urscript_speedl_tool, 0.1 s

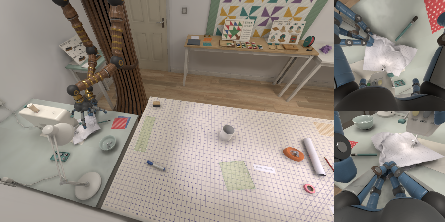R -759 970 810, 23 41 -88, -76 65 10, 0, tips 0 -9 183, 12 -2 184, -2 8 183, -14 1 182. L -708 892 737, -5 100 -1, 99 5 14, 195, tips 0 137 159, 138 0 162, 0 -139 162, -138 0 162. Base. Camera 1811, -3 76 65, 100 4 0

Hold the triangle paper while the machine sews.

speedl(in_tool([0.005, 0.001, 0.004, 0.00, 0.00, 0.00]), a=5) # right
rq_move(255) # right
set_thumb([0.000, 0.000, 0.000]) # right
set_index([0.000, 0.000, 0.000]) # right
set_middle([0.000, 0.000, 0.000]) # right
set_ring([0.000, 0.000, 0.000]) # right
speedl(in_tool([0.000, 0.000, 0.000, 0.00, 0.00, 0.00]), a=5) # left
rq_move(0) # left
set_thumb([0.000, 0.000, 0.000]) # left
set_index([0.000, 0.000, 0.000]) # left
set_middle([0.000, 0.000, 0.000]) # left
set_ring([0.000, 0.000, 0.000]) # left
set_base([0.000, 0.000, 0.00])
